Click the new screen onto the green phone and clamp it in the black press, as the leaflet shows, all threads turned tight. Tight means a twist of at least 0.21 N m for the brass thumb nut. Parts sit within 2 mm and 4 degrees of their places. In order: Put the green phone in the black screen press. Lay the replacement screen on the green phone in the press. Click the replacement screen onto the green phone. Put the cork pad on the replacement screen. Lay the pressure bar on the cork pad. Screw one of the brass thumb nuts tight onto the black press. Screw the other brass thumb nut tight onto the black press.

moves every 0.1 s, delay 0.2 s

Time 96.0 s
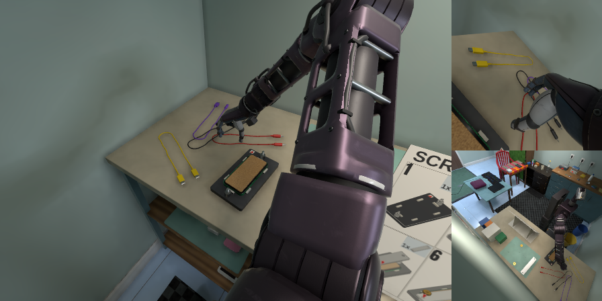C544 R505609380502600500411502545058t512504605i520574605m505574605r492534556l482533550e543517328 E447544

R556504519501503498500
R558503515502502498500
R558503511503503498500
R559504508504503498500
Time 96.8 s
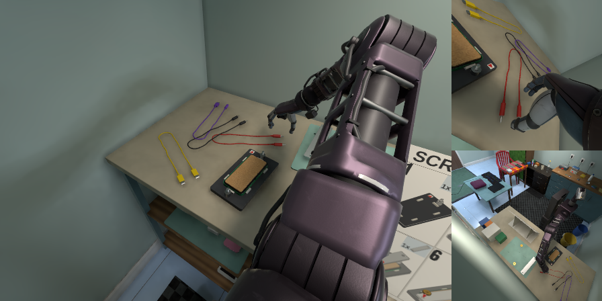C544 R550611393506600506414502552058t512504605i520574605m505575605r492534556l482533550e557529327 E447544

R557504495506504498500
R553506495505503498500
R537513496504502498500
R520518498
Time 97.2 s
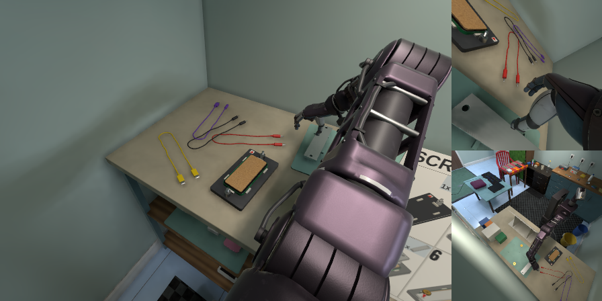C544 R573612392508599513417500556058t512504605i520574605m505575605r492534556l482533550e565536325 E447544

R506515500
R501507500
hold
hold
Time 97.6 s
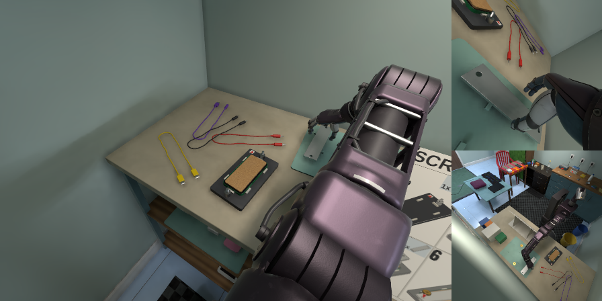C544 R583617392510598516418499557058t512504605i520574605m505575605r492534556l482533550e567544325 E447544

hold
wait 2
R499499499
hold
hold
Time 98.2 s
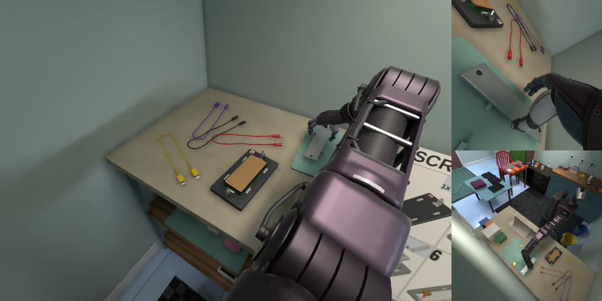C544 R583618392510598516418499558058t512504605i520574605m505575605r492534556l482533550e567544325 E447544

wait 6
R500508499501499500500
R500516498501498500500
R500519498
R500515499
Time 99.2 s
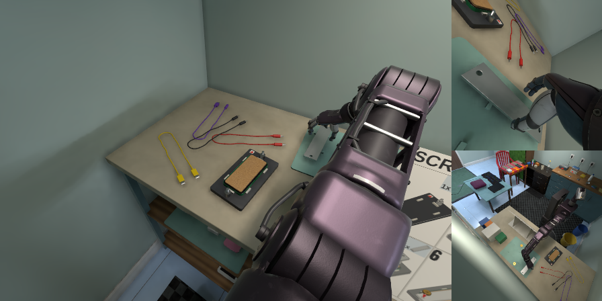C544 R584618392510598516418499557058t512504605i520574605m505575605r492534556l482533550e567545325 E447544

R499509499
R499504499500500500500
hold
hold
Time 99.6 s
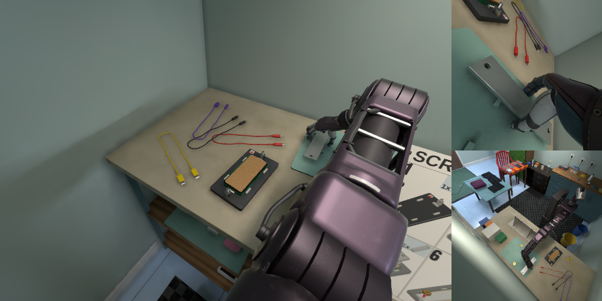C544 R584624391510598517417498556058t512504605i520574605m505575605r492534556l482533550e567550325 E447544

Rt500505500i500494500m500494500
Rt500511500i500488500m500488500
Ri500488500m500488500
Rt500510500i500489500m500489500
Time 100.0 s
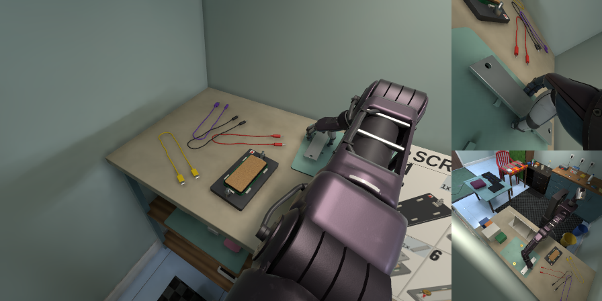C544 R584624391509598517417498556054t512506605i520572605m505572605r492534556l482533550e567550326 E447544

Rt500499500i500499500m500499500
Rt501511498i499496499m500496498r500500499l500500499
Rt502524495i499491498m500491497r500500497l501500498
Rt503531492i498486497m500487496
Rl501500498
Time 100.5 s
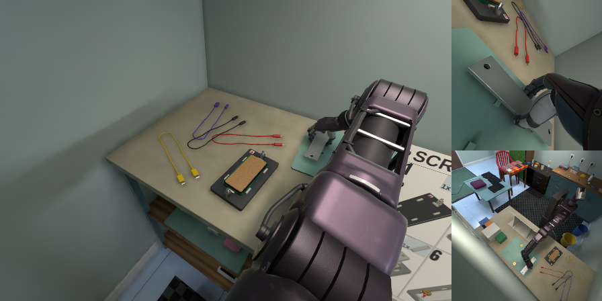C544 R584624391509598517417498556040t512511605i520564605m505564605r492534555l482533550e567550326 E447544

Rt503531491i498483496m499484495r500500498l501500498
Rr500500498
Rr500500498l500500498
Rr500500498l500500498
hold
Rr500500498l500500498
hold
R499499499
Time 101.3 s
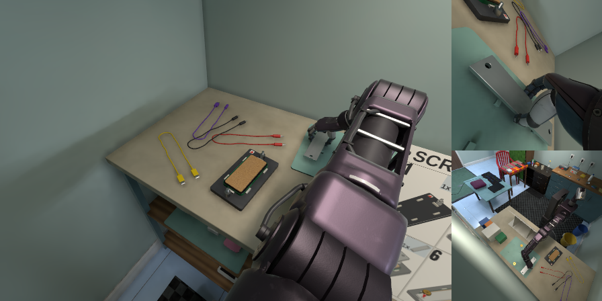C544 R584624391509598517417498556038t513513605i519564605m505564605r492534550l482533545e567550325 E447544

R499496499t502530491r500501498l500501499
R499491500
R499484500
R499479499
R499477499r499501499l500501499
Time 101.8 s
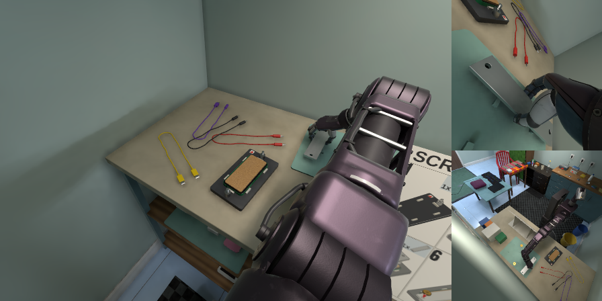C544 R584622391509598517417498556038t513513605i519564605m505564605r492534548l482534543e567549325 E447544

R499479499
R499487499
hold
hold
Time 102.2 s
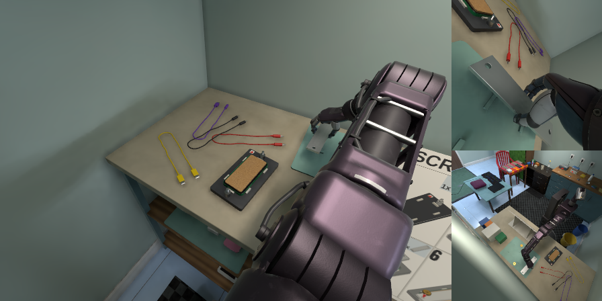C544 R584614391510598517417498556038t513513605i519564605m505564605r491535547l482535543e567542324 E447544

hold
R487497492
R473495485500501500500
R458492476
R450491472500501500500
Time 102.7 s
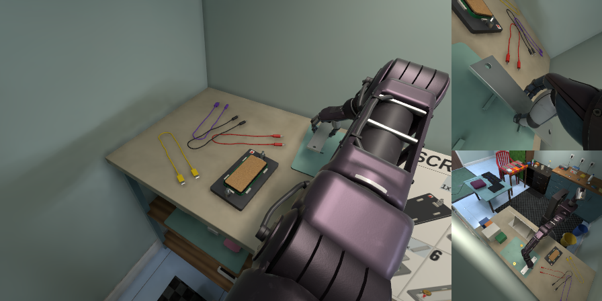C544 R582614390509598517417498556038t513513605i519564605m505564605r491535547l482535543e567540323 E447544

R446491469500501500500
R445492469t501530491r500501500
R445493468499501501500
R445495468499501501500
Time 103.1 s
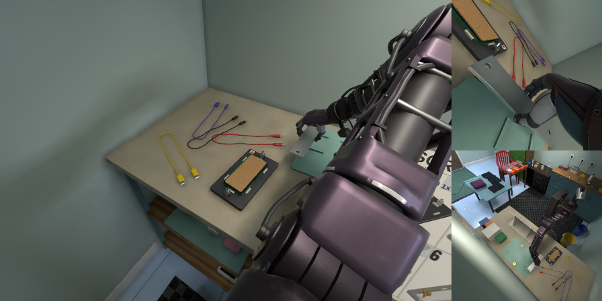C544 R565610381510598517418499558038t513513605i519564605m505564605r491535547l482535543e566522316 E447544

R445497468
R445499469500501500500
R445501469499502500500
R446502469
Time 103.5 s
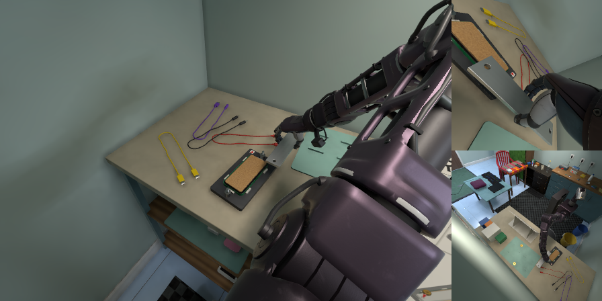C544 R544608369510598517419498559038t511513604i519564605m505564605r491536547l482535542e568514309 E447544

R447503469
R451505472500501501500
R465512480
R482518490
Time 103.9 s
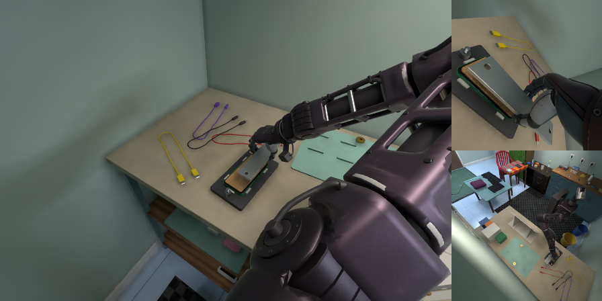C544 R524609357511598516420499560038t511513604i519564605m505564605r491536547l482535542e577522305 E447544

R494515496
R498507499
hold
hold
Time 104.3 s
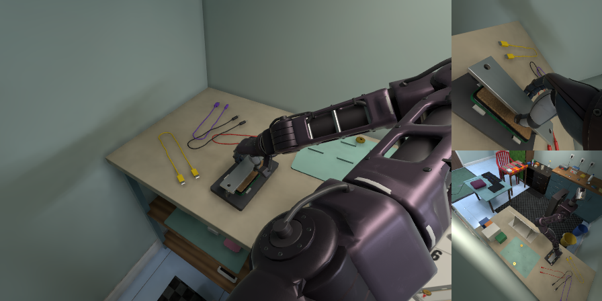C544 R514614352510598516421498561038t511513604i519564605m505564605r491536547l482535542e579533309 E447544

hold
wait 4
R499504498500501500500
R498506498500502500500
R498507498500502500500
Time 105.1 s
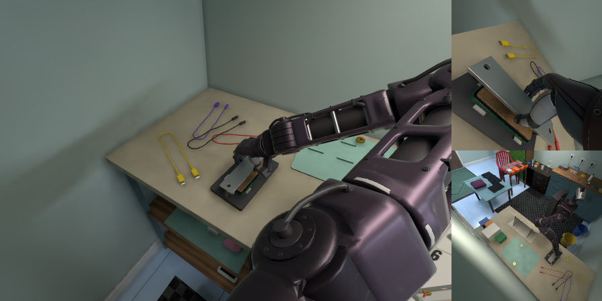C544 R514614352510598516421498561038t511513604i519564605m505564605r491536547l482535542e579533309 E447544

R499506499
hold
hold
hold
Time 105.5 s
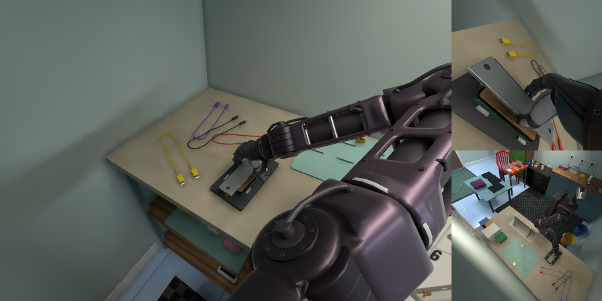C544 R514617351510598515422498563038t511513604i519564605m505564605r491536547l482535542e579535310 E447544

R499503499
R498505499500500499500
R498506500t504531491i499484496
R499506500
hold
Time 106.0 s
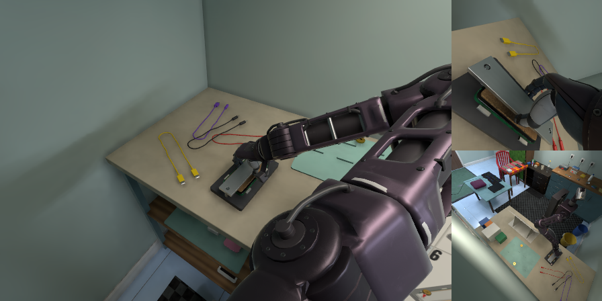C544 R514618351511598515422499563038t511513604i519564605m505564605r491536547l482535542e579536311 E447544

hold
hold
R500504499t501516497i500492499m500492498
Rt500501500i500500501m500499500
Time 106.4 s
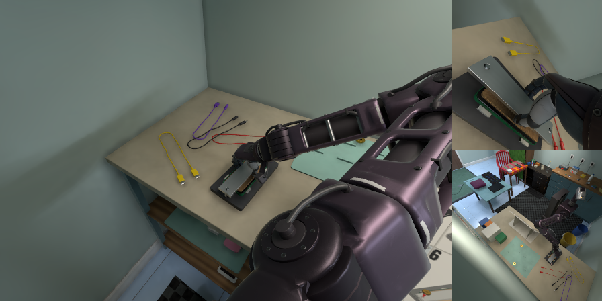C544 R514618352510598516422498563038t512513605i520563605m505564605r491536547l482535542e579537311 E447544

Rt500498500i500502500m500502500
Rt500497500i500505500m500504500
Rt501494500i500509500m500508500r500500501l500500501
Rt501496499i500510500m500506500r500497503l500498504
Rt501498500i501511500m500503500r500498505l500499503
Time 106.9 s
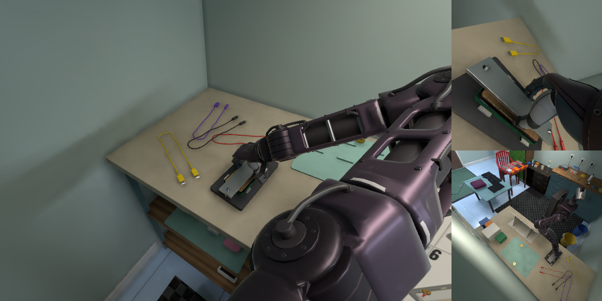C544 R514618352510598516422498563044t512509605i519564605m505566605r491536547l482535542e579537311 E447544

Rt500501500i501511500r500499503l501499505
Rt500502500i501502500r500500502
Rt500503500i500498500r500500504l501499504
Rt501509500i500493501m500496500r500500503l500500502
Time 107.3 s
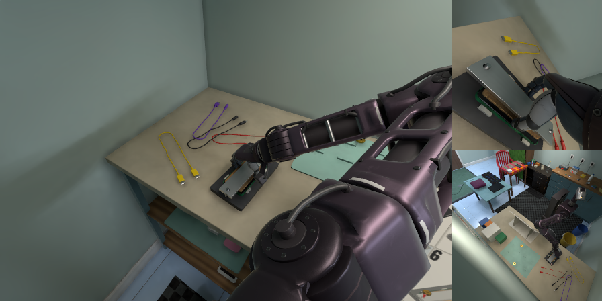C544 R514619352511598515422499563055t512506604i520576605m505571605r491534551l482533547e579537311 E447544

Rr500500501l500500499
Rt501508500i500494501r500501498
R499500500t501507499i500495499m500496499
R499493500r500500498l501500498
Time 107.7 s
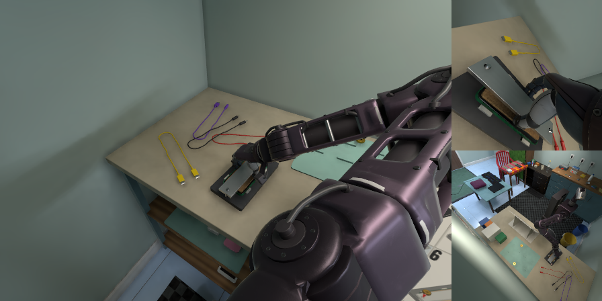C544 R514619352511598515422499563047t512511604i520571606m505569605r492534554l482533549e579537312 E447544

R499485499t500505500i500497500m500497500r500500498
R499486499t500504500i500499500m500498500l500501498
Rt500495501i500504501m500505501r500500504l500500503
Rt500493500
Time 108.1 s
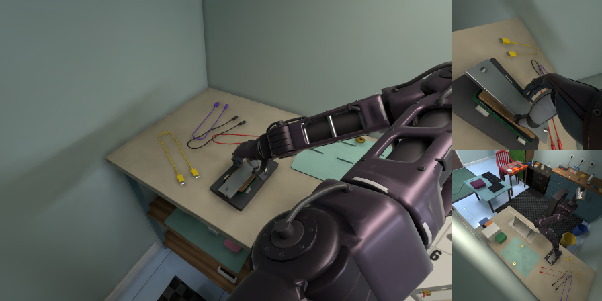C544 R514615352511598515422499563039t513514604i520567605m505566605r492534551l482533546e579535310 E447544

Ri500503500
hold
hold
R499501499500499500500t500510500i500492500m500491500
